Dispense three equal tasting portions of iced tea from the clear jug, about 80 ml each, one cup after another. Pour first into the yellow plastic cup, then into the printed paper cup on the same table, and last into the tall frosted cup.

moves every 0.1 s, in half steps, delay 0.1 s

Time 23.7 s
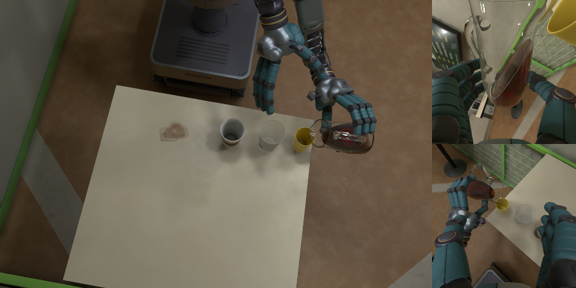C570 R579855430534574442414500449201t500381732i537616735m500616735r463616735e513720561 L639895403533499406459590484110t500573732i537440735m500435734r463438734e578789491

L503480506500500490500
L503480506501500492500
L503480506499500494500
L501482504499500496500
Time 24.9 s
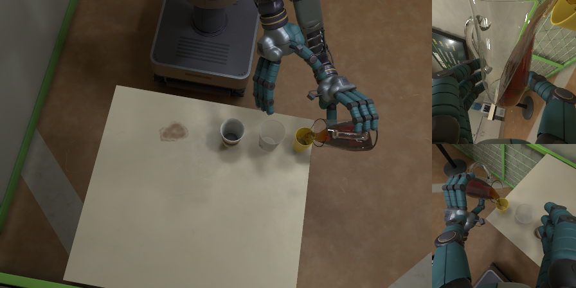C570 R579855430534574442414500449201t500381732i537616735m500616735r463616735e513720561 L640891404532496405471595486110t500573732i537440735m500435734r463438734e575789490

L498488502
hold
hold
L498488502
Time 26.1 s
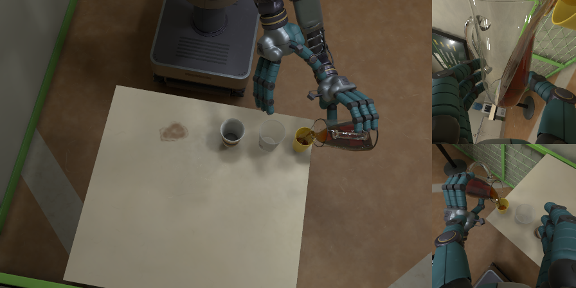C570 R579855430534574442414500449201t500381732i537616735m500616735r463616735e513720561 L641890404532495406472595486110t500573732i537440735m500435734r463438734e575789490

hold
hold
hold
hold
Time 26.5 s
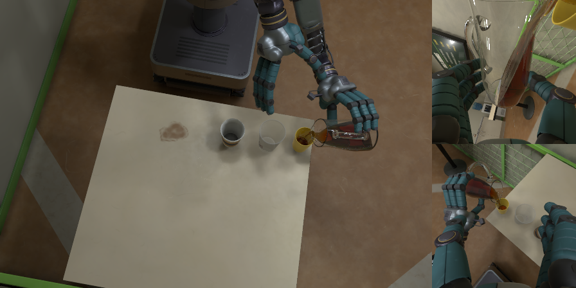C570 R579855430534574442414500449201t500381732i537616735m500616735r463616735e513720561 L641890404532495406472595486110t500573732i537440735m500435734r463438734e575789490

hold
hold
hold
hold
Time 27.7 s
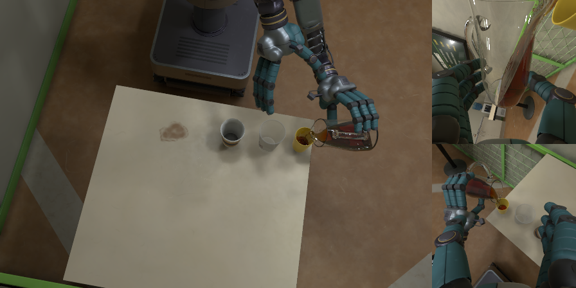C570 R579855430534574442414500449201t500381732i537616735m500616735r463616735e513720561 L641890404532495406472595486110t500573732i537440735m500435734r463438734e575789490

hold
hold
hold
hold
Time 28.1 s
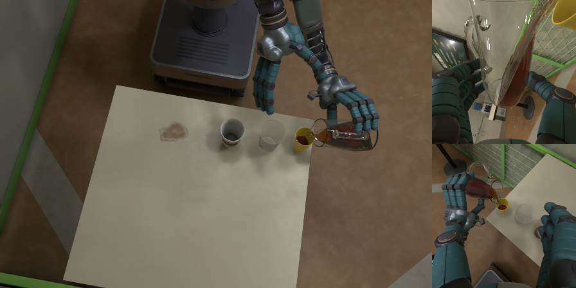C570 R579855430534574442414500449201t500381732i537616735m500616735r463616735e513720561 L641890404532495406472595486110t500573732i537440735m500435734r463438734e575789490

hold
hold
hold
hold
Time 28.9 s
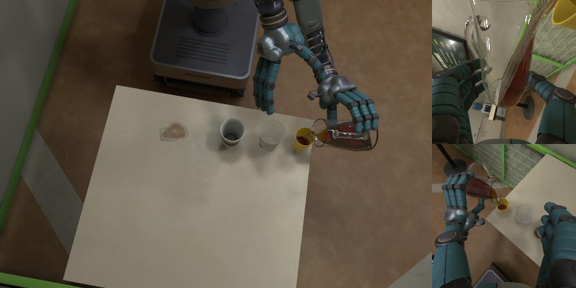C570 R579855430534574442414500449201t500381732i537616735m500616735r463616735e513720561 L641890404532495406472595486110t500573732i537440735m500435734r463438734e575789490

hold
hold
hold
hold
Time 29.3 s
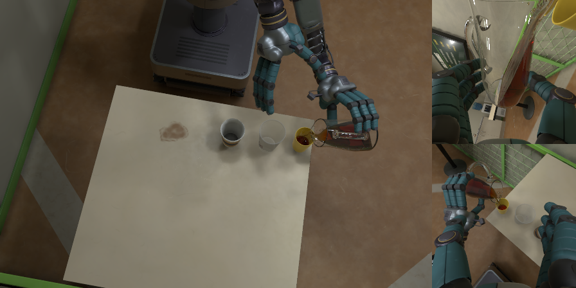C570 R579855430534574442414500449201t500381732i537616735m500616735r463616735e513720561 L641890404532495406472595486110t500573732i537440735m500435734r463438734e575789490

hold
L498492502
L498502502499500508500
L498512502499500516500
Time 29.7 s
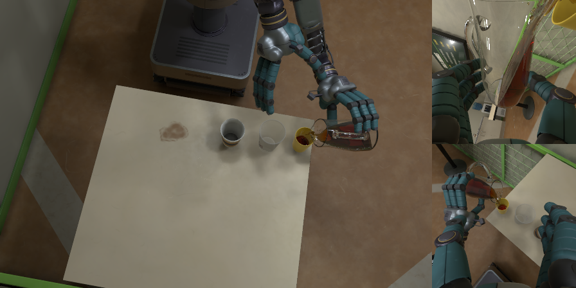C570 R579855430534574442414500449201t500381732i537616735m500616735r463616735e513720561 L640891404533496406470594486110t500573732i537440735m500435734r463438734e576789490

L498514502497500519500
L499510504497502517500
L496502503500502510500
hold
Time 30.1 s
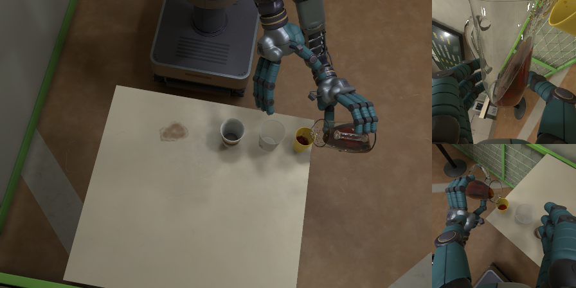C570 R579855430534574442414500449201t500381732i537616735m500616735r463616735e513720561 L641896404532498405460590485110t500573732i537440735m500435734r463438734e579790491

L496490503500500502500
hold
hold
hold
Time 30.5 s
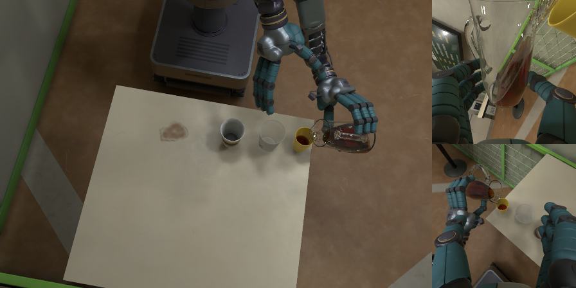C570 R579855430534574442414500449201t500381732i537616735m500616735r463616735e513720561 L640896404532499405460590485110t500573732i537440735m500435734r463438734e579790491

L498488502
hold
hold
hold
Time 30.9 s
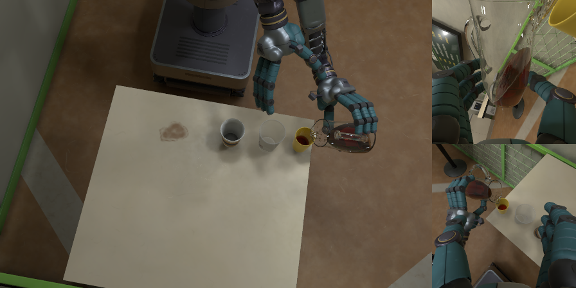C570 R579855430534574442414500449201t500381732i537616735m500616735r463616735e513720561 L640896404532499405460590485110t500573732i537440735m500435734r463438734e579790491

hold
hold
hold
hold
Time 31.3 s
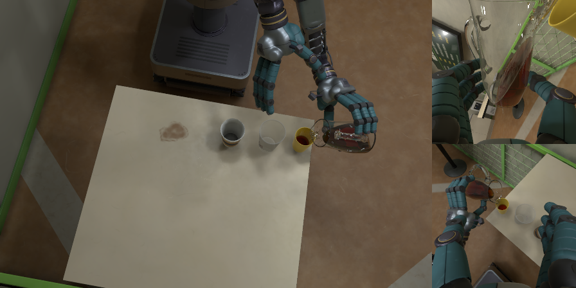C570 R579855430534574442414500449201t500381732i537616735m500616735r463616735e513720561 L640896404532499405460590485110t500573732i537440735m500435734r463438734e579790491

hold
hold
hold
hold
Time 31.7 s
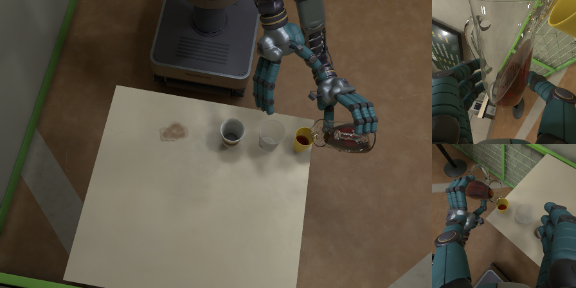C570 R579855430534574442414500449201t500381732i537616735m500616735r463616735e513720561 L640896404532499405460590485110t500573732i537440735m500435734r463438734e579790491

hold
hold
hold
hold
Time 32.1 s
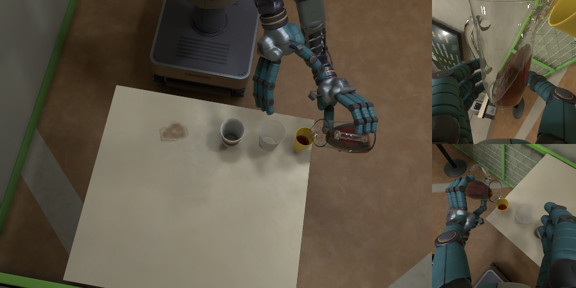C570 R579855430534574442414500449201t500381732i537616735m500616735r463616735e513720561 L640896404532499405460590485110t500573732i537440735m500435734r463438734e579790491

hold
hold
hold
hold
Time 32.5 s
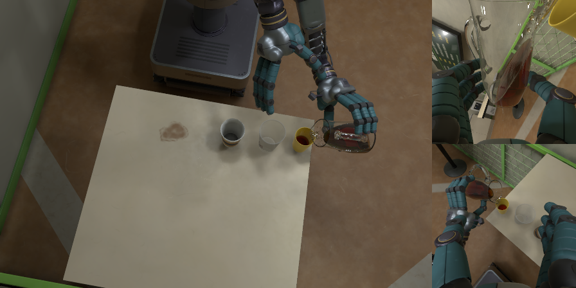C570 R579855430534574442414500449201t500381732i537616735m500616735r463616735e513720561 L640896404532499405460590485110t500573732i537440735m500435734r463438734e579790491

hold
hold
hold
hold
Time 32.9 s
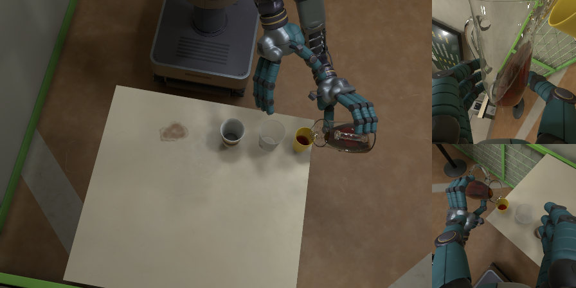C570 R579855430534574442414500449201t500381732i537616735m500616735r463616735e513720561 L640896404532499405460590485110t500573732i537440735m500435734r463438734e579790491

hold
hold
hold
hold
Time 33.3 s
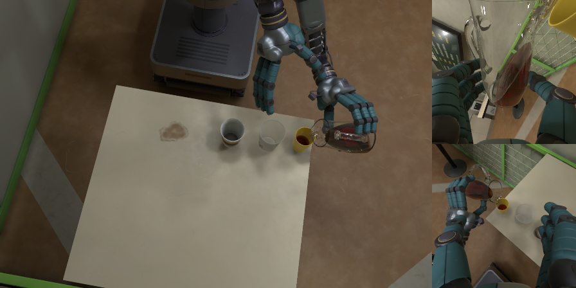C570 R579855430534574442414500449201t500381732i537616735m500616735r463616735e513720561 L640896404532499405460590485110t500573732i537440735m500435734r463438734e579790491

hold
hold
hold
hold
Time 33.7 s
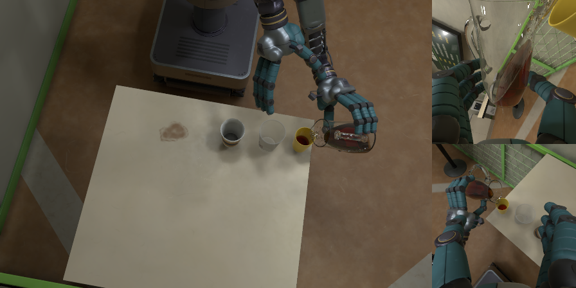C570 R579855430534574442414500449201t500381732i537616735m500616735r463616735e513720561 L640896404532499405460590485110t500573732i537440735m500435734r463438734e579790491

hold
hold
hold
hold
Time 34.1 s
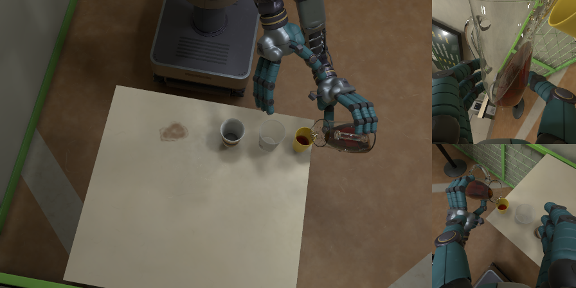C570 R579855430534574442414500449201t500381732i537616735m500616735r463616735e513720561 L640896404532499405460590485110t500573732i537440735m500435734r463438734e579790491

hold
hold
hold
hold
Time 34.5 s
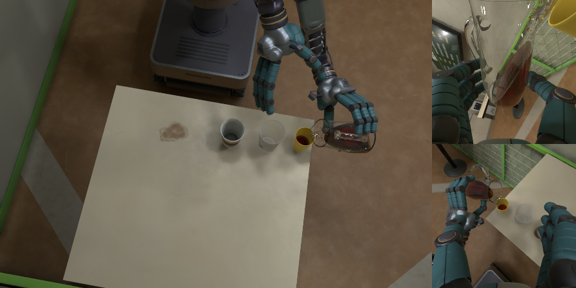C570 R579855430534574442414500449201t500381732i537616735m500616735r463616735e513720561 L640896404532499405460590485110t500573732i537440735m500435734r463438734e579790491

hold
hold
hold
hold
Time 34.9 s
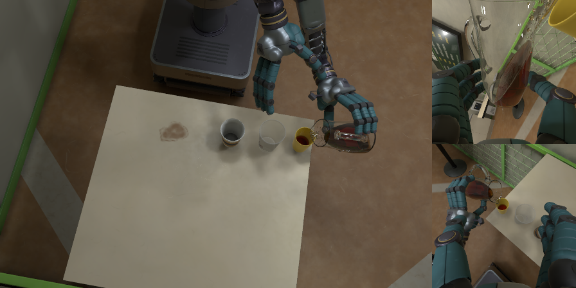C570 R579855430534574442414500449201t500381732i537616735m500616735r463616735e513720561 L640896404532499405460590485110t500573732i537440735m500435734r463438734e579790491

hold
hold
hold
hold
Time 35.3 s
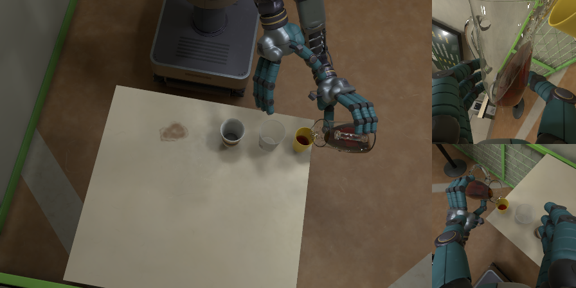C570 R579855430534574442414500449201t500381732i537616735m500616735r463616735e513720561 L640896404532499405460590485110t500573732i537440735m500435734r463438734e579790491

hold
hold
hold
hold
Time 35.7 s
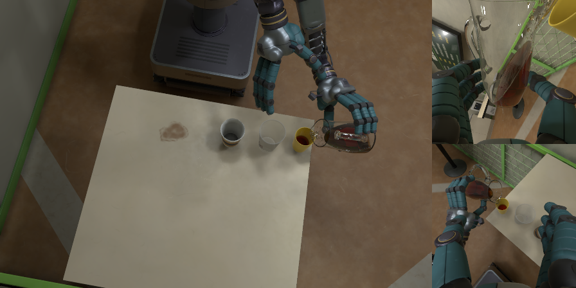C570 R579855430534574442414500449201t500381732i537616735m500616735r463616735e513720561 L640896404532499405460590485110t500573732i537440735m500435734r463438734e579790491

hold
hold
hold
hold
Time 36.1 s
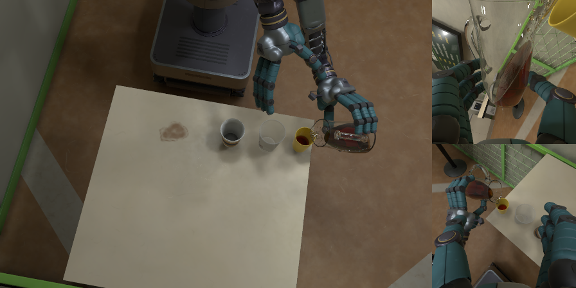C570 R579855430534574442414500449201t500381732i537616735m500616735r463616735e513720561 L640896404532499405460590485110t500573732i537440735m500435734r463438734e579790491

hold
hold
hold
hold
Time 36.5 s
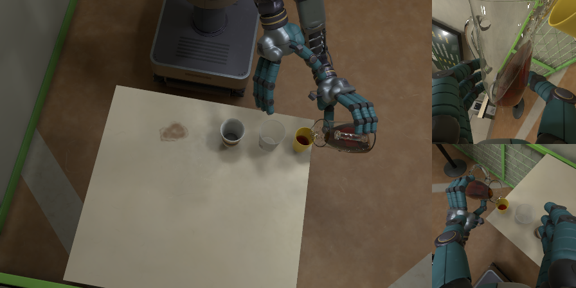C570 R579855430534574442414500449201t500381732i537616735m500616735r463616735e513720561 L640896404532499405460590485110t500573732i537440735m500435734r463438734e579790491

hold
hold
hold
hold
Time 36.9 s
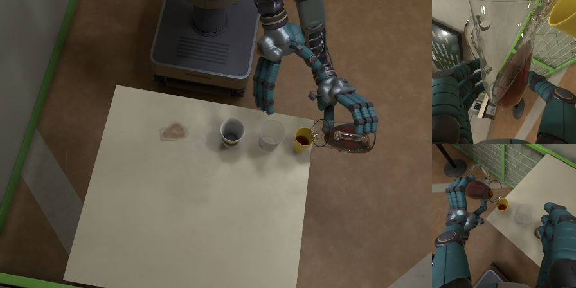C570 R579855430534574442414500449201t500381732i537616735m500616735r463616735e513720561 L640896404532499405460590485110t500573732i537440735m500435734r463438734e579790491

hold
hold
hold
hold
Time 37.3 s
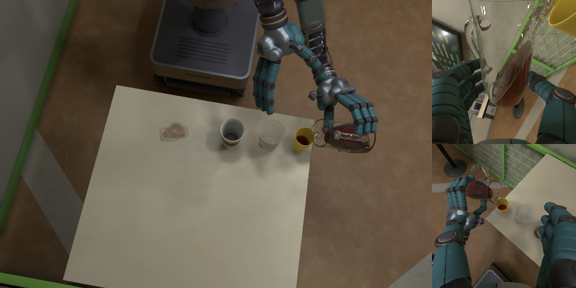C570 R579855430534574442414500449201t500381732i537616735m500616735r463616735e513720561 L640896404532499405460590485110t500573732i537440735m500435734r463438734e579790491

hold
hold
R497492505 L497488507
R497488505 L496484511
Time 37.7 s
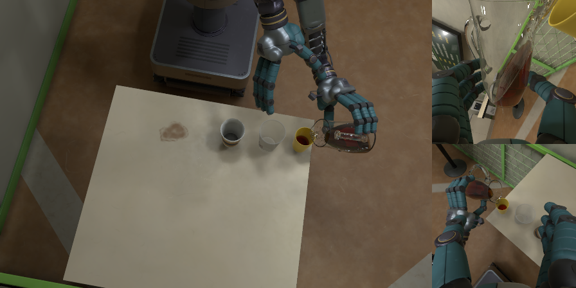C570 R579855430534574442414500449201t500381732i537616735m500616735r463616735e513720561 L640896404532499405460590485110t500573732i537440735m500435734r463438734e579790491

R494480503500498500500 L493478517498498500500
R492472501 L488472524498494500500
R486466500 L479468534498492502500
R482462501 L473466541498492502500e478476502
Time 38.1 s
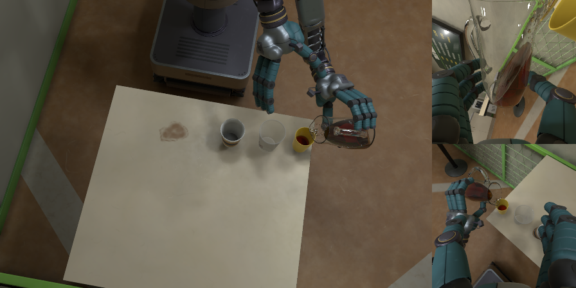C570 R578851429535574443415500448201t500381732i537616735m500616735r463616735e514719564 L638892408536499407460590484110t500573732i537440735m500435734r463438734e577785491

R469460497500498500500 L462466549498488500500
R461460495 L450466553498486500500
R448462491500498500500 L438468553498484500500
R444462491 L430472555498482500500
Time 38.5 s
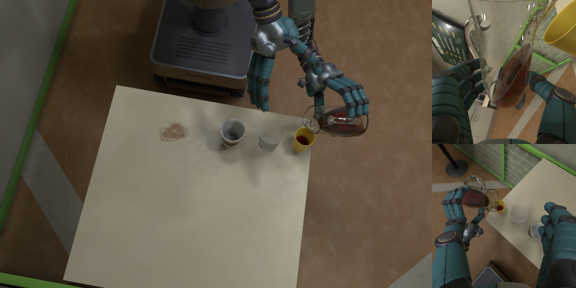C570 R570843428536574443415500447201t500381732i537616735m500616735r463616735e511715566 L629887419544499410461590480110t500573732i537440735m500435734r463438734e570778492

R435466489500498500500 L426476555498480500500
R433472487 L424480552496480501500
R429476486500498500500 L421484548496480501500
R429480486500498500500 L421488546496480501500
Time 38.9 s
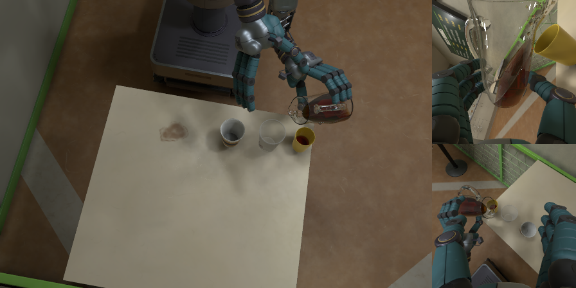C570 R557838425536574444416500445201t500381732i537616735m500616735r463616735e501711565 L615884430557499418465590475110t500573732i537440735m500435734r463438734e560774493

R425482487500498500500 L418490544498480500500
R423484487500498500500 L416492543498480500500e435514501
R423488487 L416494541498480500500e410514505
R420490485500498500500 L413496539498480500500e400516509
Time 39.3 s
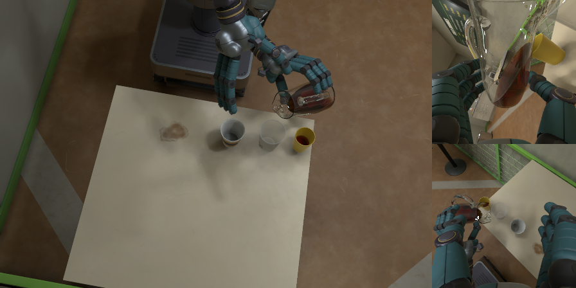C570 R541836421537574444417500444201t500381732i537616735m500616735r463616735e490709563 L598884439569499428469590469110t500573732i537440735m500435734r463438734e546774493

R420494485 L413498535498480500500e389514517
R418496484 L412498531498478500500e400516519
R416502484500498500500 L410500530498478502500e414520519
R414506482 L411502527498476502500e414522521
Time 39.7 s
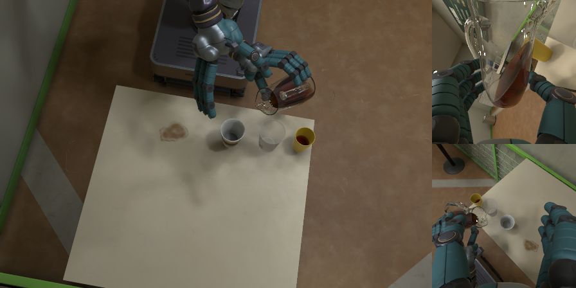C570 R525836418538575445418500443201t500381732i537616735m500616735r463616735e479709559 L581886446580499440474590464110t500573732i537440735m500435734r463438734e526776497

R412512483500498500500 L410506519498476502500e420528520
R410518483 L411508513498476502500e422534521
R416526484500498498500 L418510506498476502500e425538523
R427532486 L428510496498478502500e442542516
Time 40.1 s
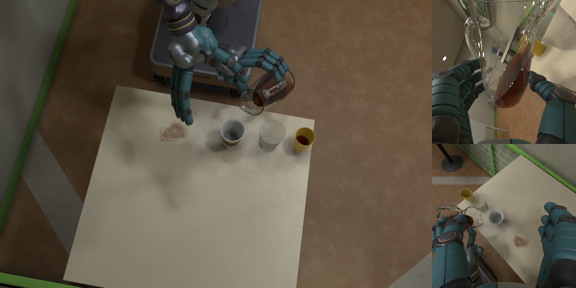C570 R507840413539574446419500441201t500381732i537616735m500616735r463616735e468712554 L563889450590499457482589459110t500573732i537440735m500435734r463438734e510781502

R439538490498498500500 L447510485498482502500e466544506
R458538493 L465508475498488502500e470542505
R473536496500500500500 L485504470498492502500e467532510
R486528500500500500500 L493500471498496502500
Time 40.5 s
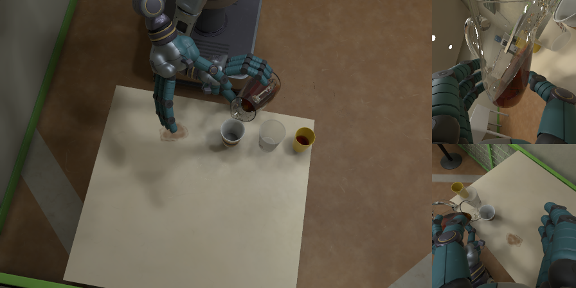C570 R497849411541574447420500440201t500381732i537616735m500616735r463616735e461716548 L555892445595499469487589457110t500573732i537440735m500435734r463438734e503789503

R492518501 L499496480
R501512504 L502496487498502502500
hold
hold
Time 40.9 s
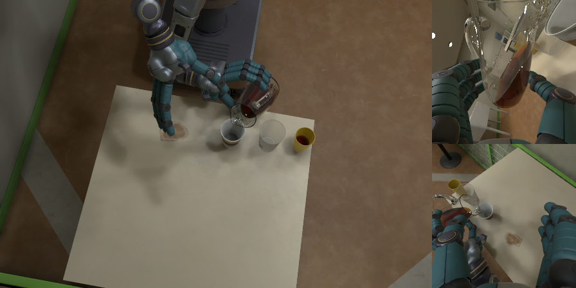C570 R496853411541574447420500440201t500381732i537616735m500616735r463616735e459718546 L555893442596500471487589457110t500573732i537440735m500435734r463438734e503791503

L500492502
L500492502498502500500
R500496502
hold
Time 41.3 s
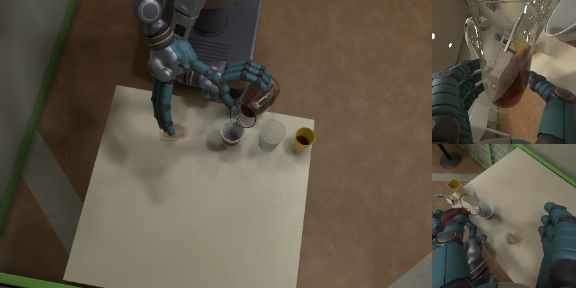C570 R496853411540574447420500440201t500381732i537616735m500616735r463616735e459718546 L555893442595500469487589457110t500573732i537440735m500435734r463438734e503791503

R500496502
R502496502 L503494504
hold
L502494502
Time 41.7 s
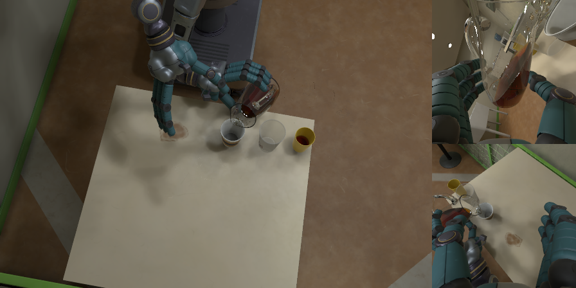C570 R496853411540574447420500440201t500381732i537616735m500616735r463616735e459718546 L555893442595500469486589457110t500573732i537440735m500435734r463438734e503791503

hold
hold
hold
hold
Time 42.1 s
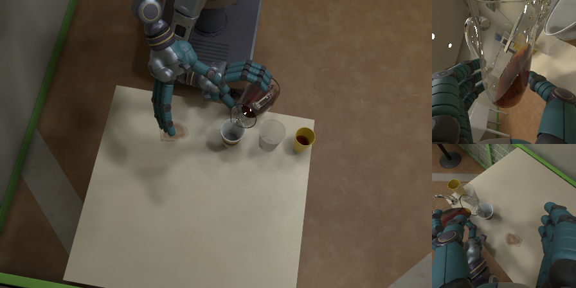C570 R496853411540574447420500440201t500381732i537616735m500616735r463616735e459718546 L555893442595500469487589457110t500573732i537440735m500435734r463438734e503791503

hold
hold
hold
hold
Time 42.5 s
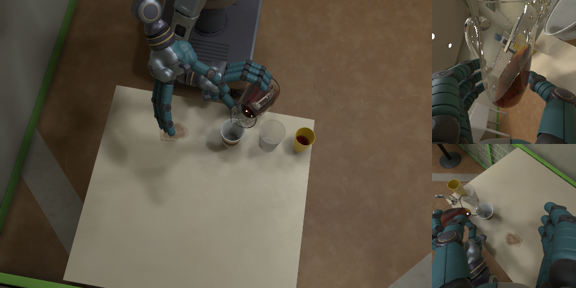C570 R496853411540574447420500440201t500381732i537616735m500616735r463616735e459718546 L555893442595500469486589457110t500573732i537440735m500435734r463438734e503791503

hold
hold
hold
hold
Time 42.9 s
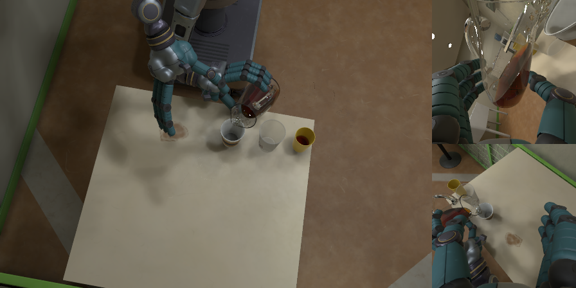C570 R496853411540574447420500440201t500381732i537616735m500616735r463616735e459718546 L555893442595500469486589457110t500573732i537440735m500435734r463438734e503791503

hold
hold
hold
hold
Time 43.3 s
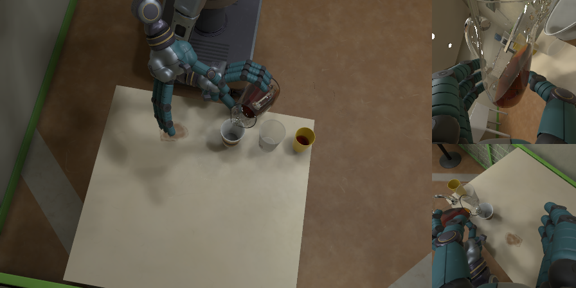C570 R496853411540574447420500440201t500381732i537616735m500616735r463616735e459718546 L555893442595500469486589457110t500573732i537440735m500435734r463438734e503791503

hold
L500490502500500498500
L500488502502500498500
L500484502505500495500
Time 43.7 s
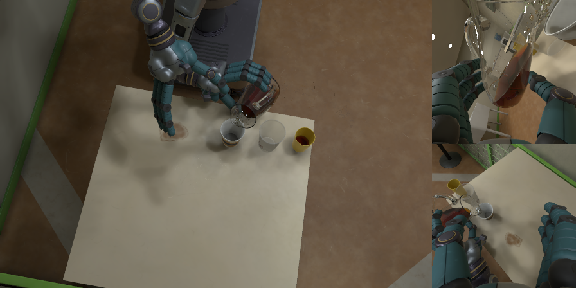C570 R496853411540574447420500440201t500381732i537616735m500616735r463616735e459718546 L555893442595499469487590457110t500573732i537440735m500435734r463438734e503791503

L500480502507500495500
L498478502507500495500
L498476502507500495500
L500476502505500495500
